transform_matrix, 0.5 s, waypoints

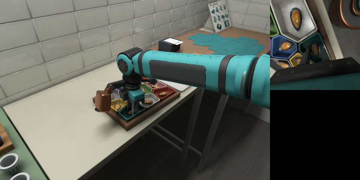R 621 89 31, 0 0 -100, -99 13 0, 31. Camera 146 433 539, 66 -50 -57, -60 -80 0
matrix: -0.133 -0.991 0.001 0.621 -0.991 0.133 0.000 0.089 0.000 -0.001 -1.000 0.031; gripper: 0.031

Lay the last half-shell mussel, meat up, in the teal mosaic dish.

matrix: -0.124 -0.992 0.002 0.621 -0.992 0.124 0.001 0.089 -0.001 -0.002 -1.000 0.066
